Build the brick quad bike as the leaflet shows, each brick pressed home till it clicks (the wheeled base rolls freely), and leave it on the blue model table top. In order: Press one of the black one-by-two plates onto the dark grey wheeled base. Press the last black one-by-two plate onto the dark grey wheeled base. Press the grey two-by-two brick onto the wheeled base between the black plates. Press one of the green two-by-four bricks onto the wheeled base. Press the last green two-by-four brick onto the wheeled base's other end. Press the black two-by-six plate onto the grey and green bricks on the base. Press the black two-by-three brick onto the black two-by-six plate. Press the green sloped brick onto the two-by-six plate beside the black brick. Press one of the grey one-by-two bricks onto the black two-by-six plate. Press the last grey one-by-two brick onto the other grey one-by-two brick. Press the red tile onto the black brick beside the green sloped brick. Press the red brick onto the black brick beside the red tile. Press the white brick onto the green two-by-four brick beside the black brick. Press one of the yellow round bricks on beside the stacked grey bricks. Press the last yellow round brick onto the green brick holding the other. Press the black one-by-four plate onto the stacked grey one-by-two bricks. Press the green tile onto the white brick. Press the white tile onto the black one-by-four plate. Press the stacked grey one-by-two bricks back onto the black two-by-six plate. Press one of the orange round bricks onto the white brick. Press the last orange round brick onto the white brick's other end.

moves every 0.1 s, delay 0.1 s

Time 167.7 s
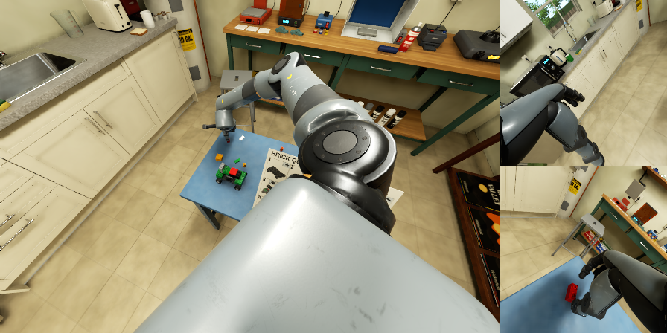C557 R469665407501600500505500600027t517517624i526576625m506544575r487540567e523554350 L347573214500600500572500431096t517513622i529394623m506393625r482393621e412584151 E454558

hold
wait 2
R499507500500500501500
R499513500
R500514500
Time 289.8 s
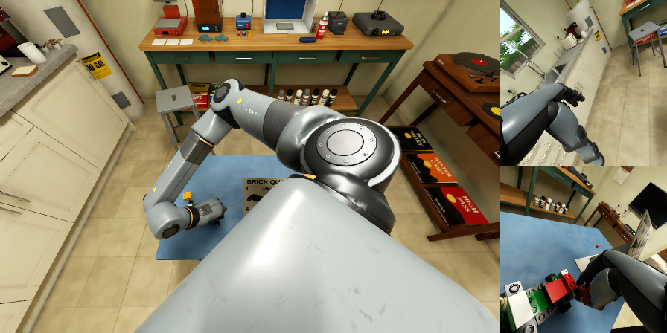C557 R465652296504600502584495554006t517534623i524558625m506556624r486542556e488562336 L347574214500600500572500431096t517513622i529394623m506393625r482393621e413585151 E454558

hold
R500503500499500500500
hold
hold
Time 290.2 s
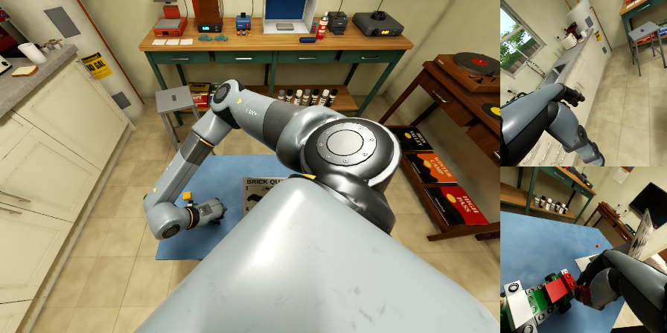C557 R465653296504600502584495554006t517534623i524558625m506555624r486542556e488562337 L347574214500600500572500431096t517513622i529394623m506393625r482393621e413585152 E454558

R501500500
R500497500
R499497500
R499497501
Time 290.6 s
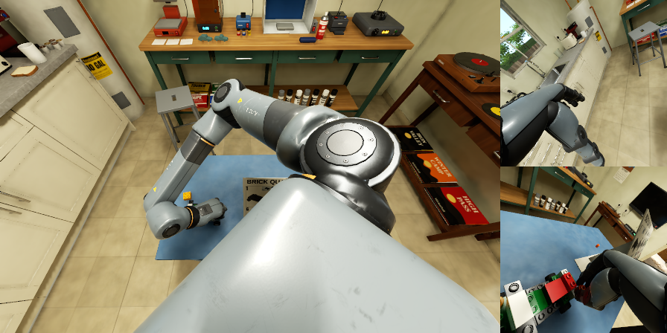C557 R465652296504600501584496554006t517534623i524558625m506555624r486542556e488562337 L347574214500600500572500431096t517513622i529394623m506393625r482393621e413585151 E454558

hold
R500499500
hold
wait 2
R500500500501500501500
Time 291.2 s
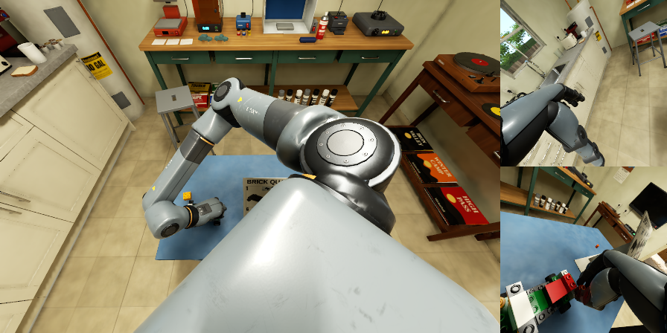C557 R465652296504600501584496554006t517534623i524558625m506555624r486542556e488561337 L347574214500600500572500431096t517513622i529394623m506393625r482393621e413585151 E454558

hold
R501501500500500501500
R501502500500500501500
R500503500
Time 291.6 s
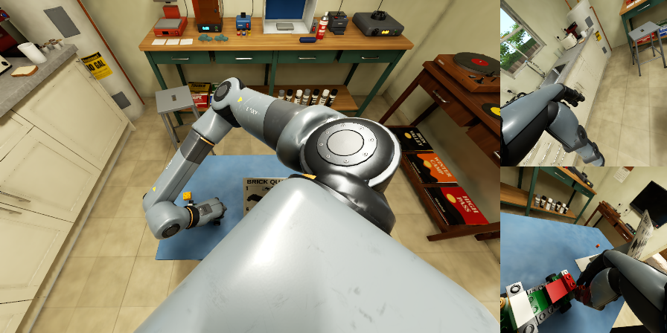C557 R465652296503600502584497554006t517534623i524558625m506555624r486542556e488561337 L347574214500600500572500431096t517513622i529394623m506393625r482393621e413585151 E454558

R500503500
R500502500
R500502500
hold
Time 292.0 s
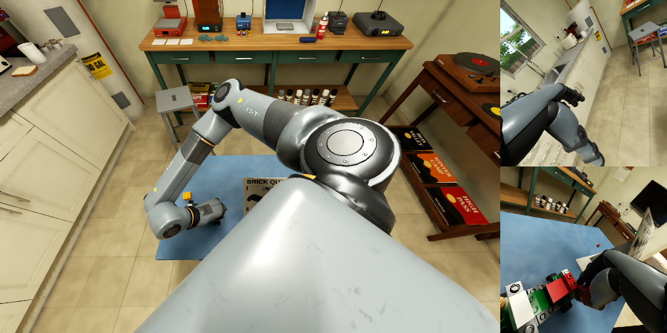C557 R465653296502600502584497554006t517534623i524558625m506555624r486542556e488562337 L347574214500600500572500431096t517513622i529394623m506393625r482393621e413585151 E454558

hold
R500502500
R500504500
hold
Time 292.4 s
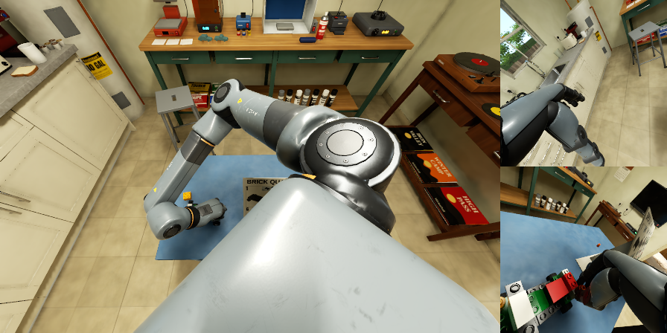C557 R465653296502600502584497554006t517534623i524558625m506555624r486542556e488562337 L347574214500600500572500431096t517513622i529394623m506393625r482393621e413585151 E454558

hold
hold
R501503500
R501504500
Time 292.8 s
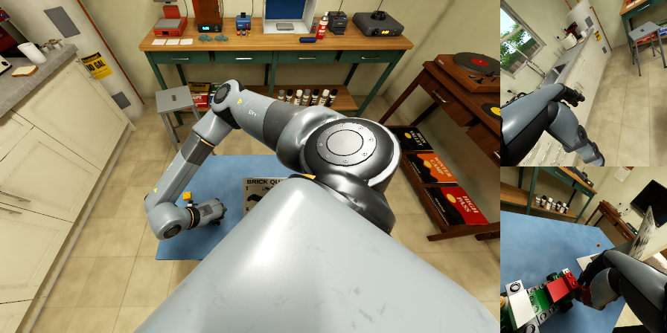C557 R465654296502600502584497554006t517534623i524558625m506555624r486542556e488562336 L347574214500600500572500431096t517513622i529394623m506393625r482393621e413585151 E454558

hold
hold
hold
R500501500t501511497i499493498m500496498
R500500500t500501500i500499500m500499500
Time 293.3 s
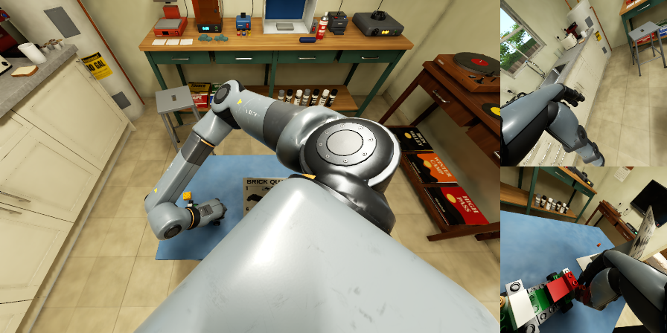C557 R465654296502600502584497554006t517534623i524558625m506555624r486542556e488563337 L347574214500600500572500431096t517513622i529394623m506393625r482393621e413585152 E454558

R500500500t500499500i500501500m500501500
R500499500t500499500i500501500m500502500
R500494500t500498499i500502499m500502499
R501488500t500498500i500503500m500503500
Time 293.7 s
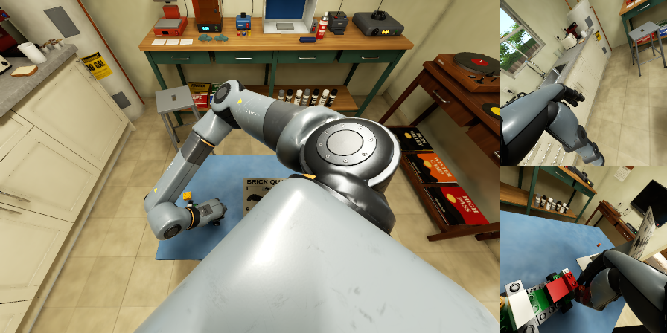C557 R465654296502600502584497554010t517532624i525559625m506557625r486542556e488562336 L347574214500600500572500431096t517513622i529394623m506393625r482393621e413585151 E454558

R501482500t500495500i501507500m500507500r500499504
R500480500t500497500i500505500r500498506
R500483500t500499500r500498508
R500489500
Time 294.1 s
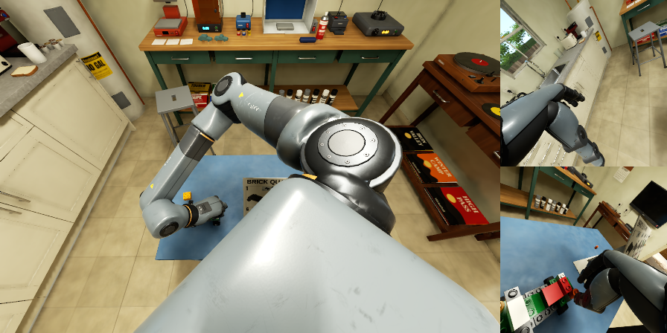C557 R465647296502600502584497554020t517528624i525565625m506563624r487541560e489558338 L347574214500600500572500431096t517513622i529394623m506393625r482393621e413585151 E454558

R500492500r500500504
R500493500
R500496500
Ri500499500r500500501
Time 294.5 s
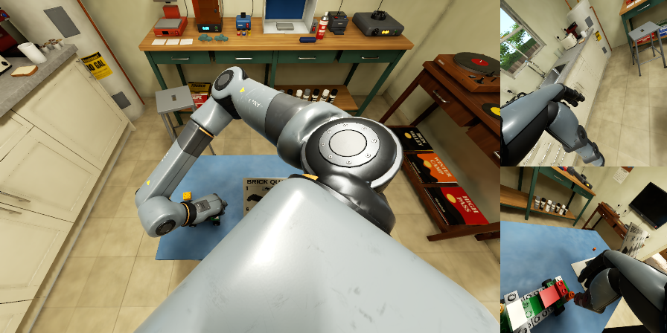C557 R465643296502600502584497554020t517529624i525565625m506565625r487540566e489556339 L347574214500600500572500431096t517513622i529394623m506393625r482393621e413585151 E454558

hold
hold
R502497508500501500500t500496500i500504500m500504500
R504494517500502500500
R507494530500506500500
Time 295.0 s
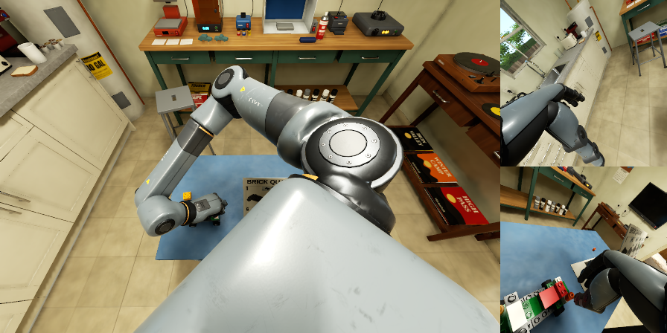C557 R465642297503600502584497554021t517528624i525565625m506566625r487540567e490556340 L347574214500600500572500431096t517513622i529394623m506393625r482393621e413585152 E454558

R510496541500510500500
R512498552500513500500
R515500558499515501500
R524500557500516501500
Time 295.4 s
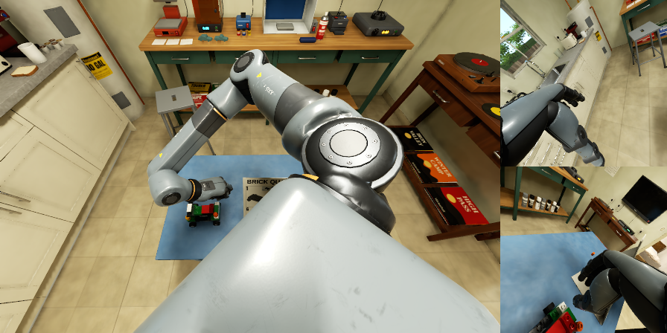C557 R468640311503600502589497545028t516525624i525569625m506569625r487540567e502550347 L347574214500600500572500431096t517513622i529394623m506393625r482393621e413585151 E454558

R534500551500516500500
R547500534500515500500
R557500519500515501500
R563500507500516501500
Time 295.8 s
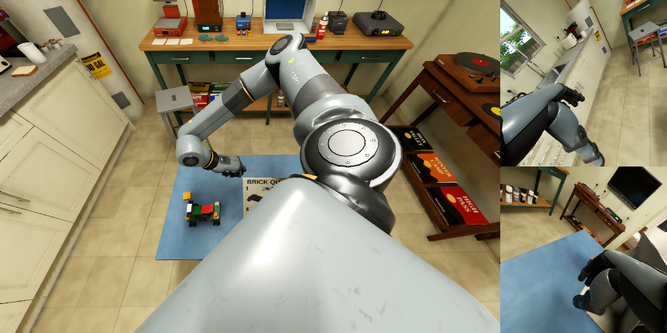C557 R483640334502600500598498520028t517525624i525569625m506569625r487540567e523544351 L347574214500600500572500431096t517513622i529394623m506393625r482393621e413585151 E454558

R564499500500516500500
R565500497500516500500
R563501497500516500500
R563501497500516500500
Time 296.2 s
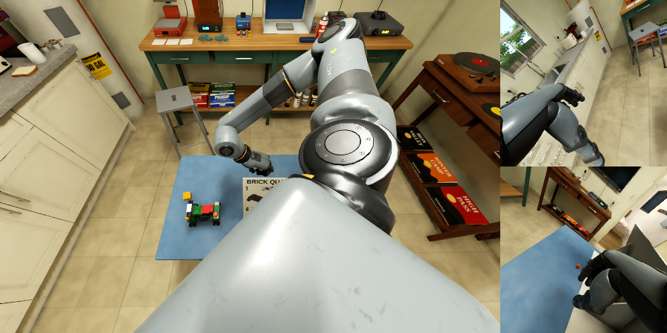C557 R507640335501600500600499499028t517525624i525569625m506569625r487540567e548538349 L347574214500600500572500431096t517513622i529394623m506393625r482393621e413585151 E454558

R562503497500516500500
R558515498500516500500
R550528498500515500500
R535537499500513500500
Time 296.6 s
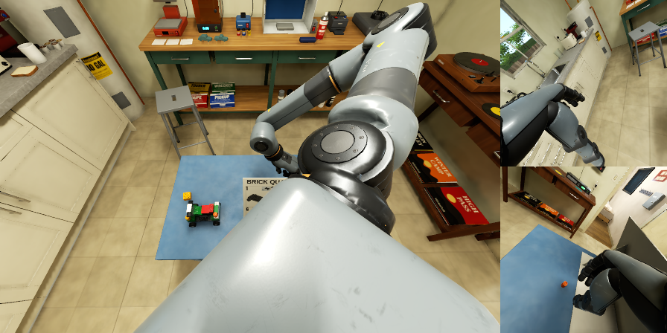C557 R536643334500600500596500472028t517525624i525569625m506569625r487540567e567531339 L347574214500600500572500431096t517513622i529394623m506393625r482393621e413585152 E454558

R520541500499512500500
R508536500500508500500e484520512
R503528500500505500500
R500518500
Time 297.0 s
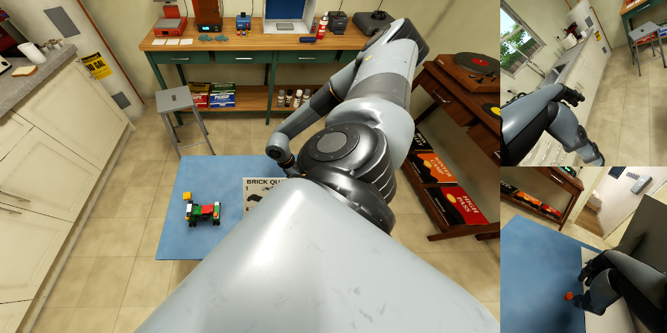C557 R547659333500600500590500456028t517525624i525569625m506569625r487540567e565537341 L347574214500600500572500431096t517513622i529394623m506393625r482393621e413585151 E454558

R501511499
R500506499
R500504500
hold
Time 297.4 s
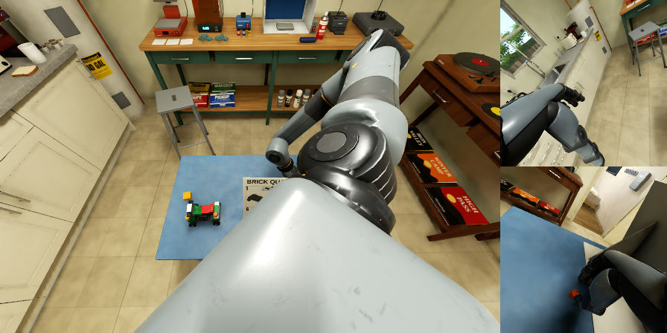C557 R547665333500600500589500454028t517525624i525569625m506569625r487540567e562541343 L347574214500600500572500431096t517513622i529394623m506393625r482393621e413585151 E454558

R500501501
hold
hold
hold
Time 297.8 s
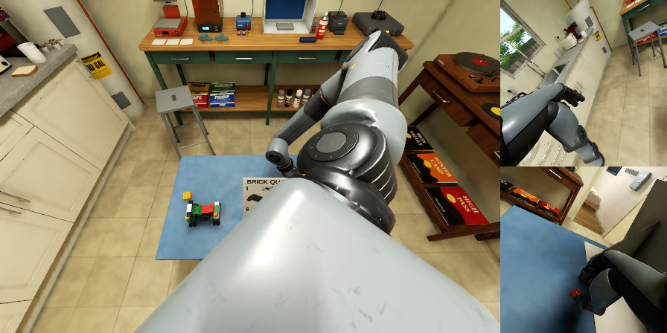C557 R547666334500600500589500455028t517525624i525569625m506569625r487540567e562542343 L347574214500600500572500431096t517513622i529394623m506393625r482393621e413585151 E454558

R500506499
R500511498
R500512499
R500510500
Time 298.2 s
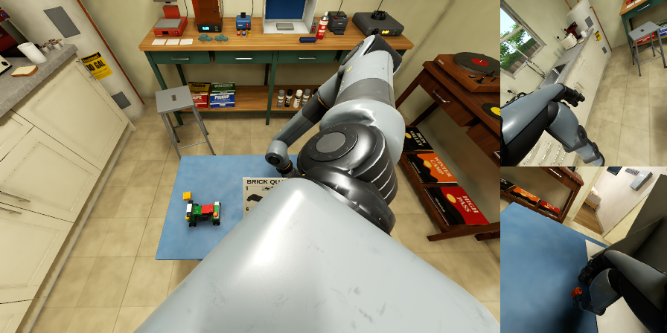C557 R547669333500600500589500455028t517525624i525569625m506569625r487540567e561544344 L347574214500600500572500431096t517513622i529394623m506393625r482393621e413585151 E454558

R500506500
R500503500
R500502500
hold
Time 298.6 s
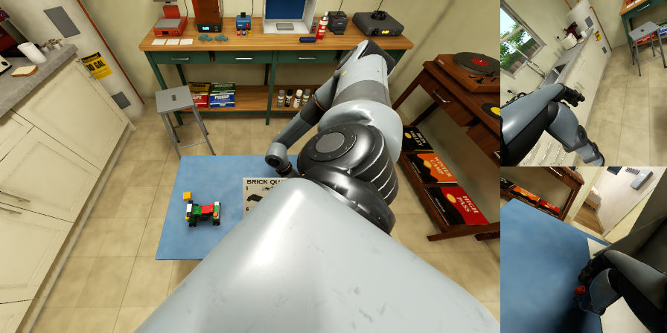C557 R547671333500600500589500455028t517525624i525569625m506569625r487540567e560546344 L347574214500600500572500431096t517513622i529394623m506393625r482393621e413585151 E454558

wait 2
Rt500507500i499494500m500495500
hold
Ri499493500m500495500
Rt500505500i499493500m500495500
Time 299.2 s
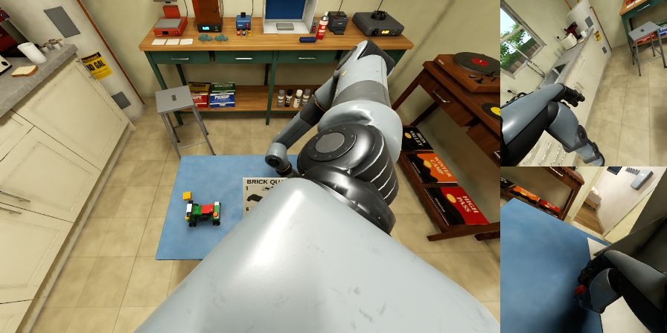C557 R547672333500600500589500455019t517529624i525565625m506565625r487540567e560546345 L347574214500600500572500431096t517513622i529394623m506393625r482393621e413585151 E454558

Rt500504500i499493500m500495500
Rt500505500i499493500m500495500
Rt500499500i500498499m500495500
Rm500495500
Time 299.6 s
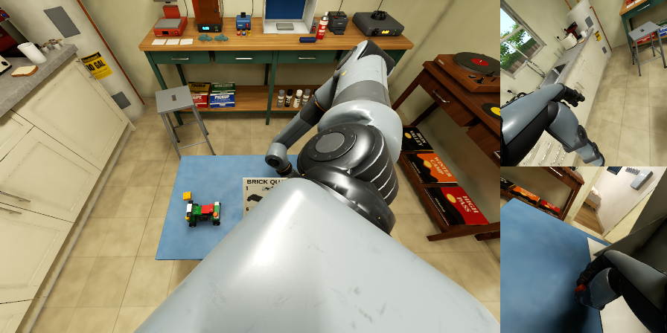C557 R547672333500600500589500455010t516533624i525559626m506560625r487540567e560546344 L347574214500600500572500431096t517513622i529394623m506393625r482393621e413585151 E454558

Rt501506498i499494498m500498499
Rt502516496i499491498m500497498r500500498
Rt502520494i499489497m500495497r500500497
hold
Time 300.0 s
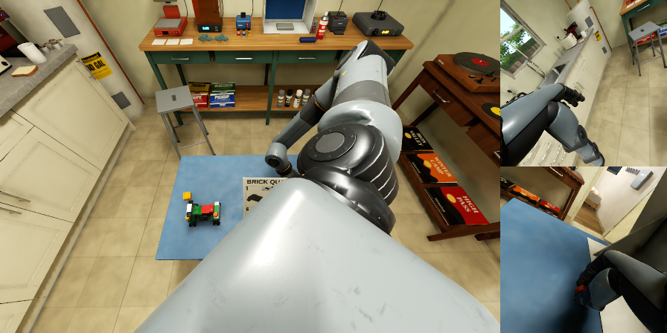C557 R547672333500600500589500455009t516532624i524557625m506557625r487540567e560546345 L347574214500600500572500431096t517513622i529394623m506393625r482393621e413585151 E454558

R500496499i499489496m500494497r500500497
R500488499r500500497
R500477500500498500500t503516495
R500465501500494500500r500500497
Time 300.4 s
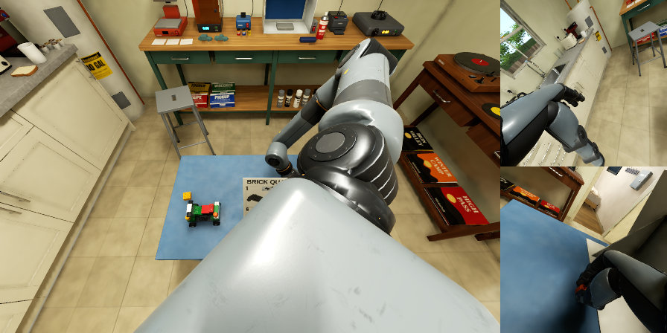C557 R547669333500600500589500455007t516534624i524557626m506557625r487540562e561544344 L347574214500600500572500431096t517513622i529394623m506393625r482393621e413585151 E454558

R500457500500487500500t503518494i499488496
R498451501500479499500t503520493m500493496r500501497
R495448503500473499500t503522492i499486495m500492496
R492447505500471499500t504523492m500491496r500501498
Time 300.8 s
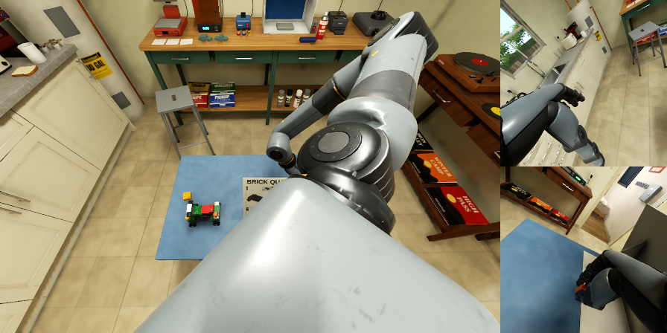C557 R547652333500600500596500472007t516534624i524557626m506557624r487541559e569532338 L347574214500600500572500431096t517513622i529394623m506393625r482393621e413585151 E454558

R482457508501471499500r500501498
R468473513501471498500
R455488515500470498500
R448496511500470499500
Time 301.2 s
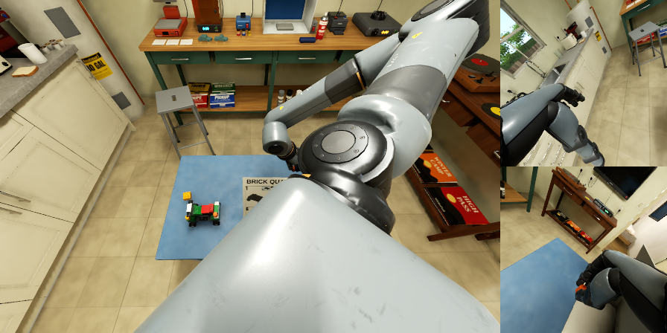C557 R539634337501600501599499514006t516535624i524557626m506557624r487542557e574525333 L347574214500600500572500431096t517513622i529394623m506393625r482393621e413585152 E454558

R446499504500471499500t504519493i499487495m500492496r500501500e462513527
R446500499501471499500t503517494i499488495m500493496
R446499497501471500500t503516495i499489496m500494497
R446500495501471500500
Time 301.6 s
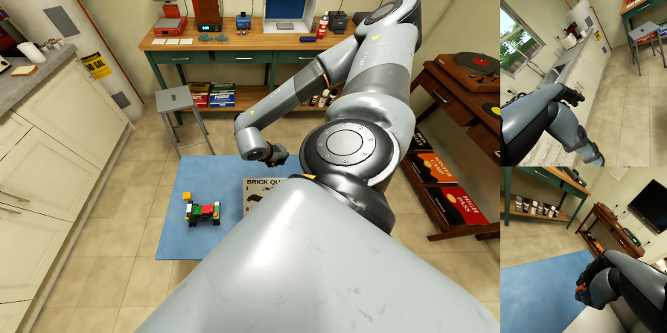C557 R520633339502600500586498550006t516535624i524557626m506557624r486543556e559530343 L347574214500600500572500431096t517513622i529394623m506393625r482393621e413585151 E454558

R446500496501471500500
R446500496500472500500
R448500493500472500500t503519494i499488496m500493497
R449499487501471500500t504521492i499487495m500492496
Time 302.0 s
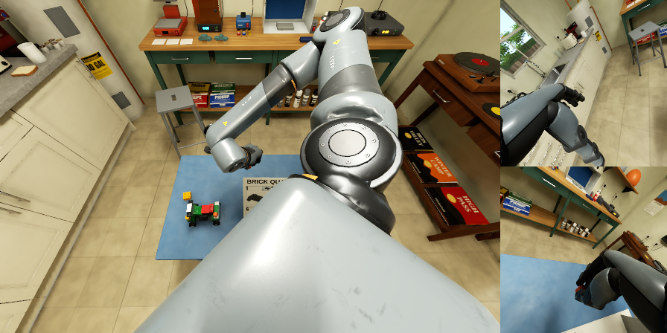C557 R497633338502600502557497582007t516534624i524557626m506557624r486543556e542535350 L347574214500600500572500431096t517513622i529394623m506393625r482393621e413585151 E454558

R454499478501471500500t504523492i499486495m500491496e462504503
R461500467501471501500e462503501
R470502458501472501500t504522492
R478505452500472500500i499485494
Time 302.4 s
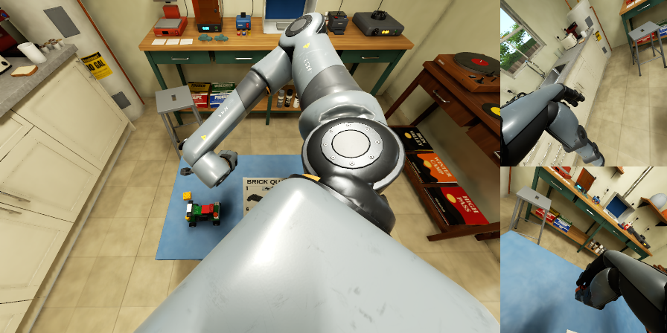C557 R474633329501600504512496599006t516535624i524557626m506557624r486543556e525538351 L347574214500600500572500431096t517513622i529394623m506393625r482393621e413585151 E454558

R485513455500472500500t503519493i499487495m500492496
R490524465500474501500t503517494i499488495m500493496
R494530477500480501500t503519493i499487495m500492496
R497529489500489500500t504521492i499486495
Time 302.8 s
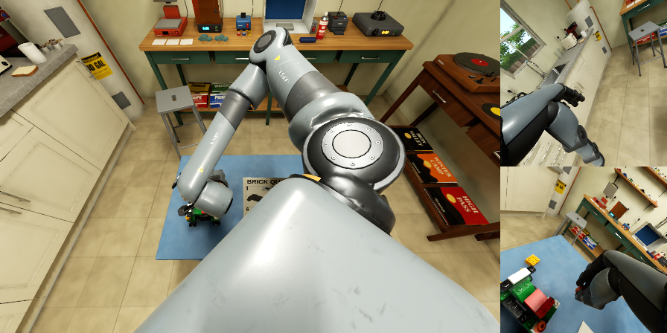C557 R466639311499600504471495596006t516535624i524557626m506557624r486543556e510544350 L347574214500600500572500431096t517513622i529394623m506393625r482393621e413585152 E454558

R499523497500495500500t504522492m500491496
R501516499
R500509500t503519493i499487495m500492496
R500505500t503516495i499488496m500494497
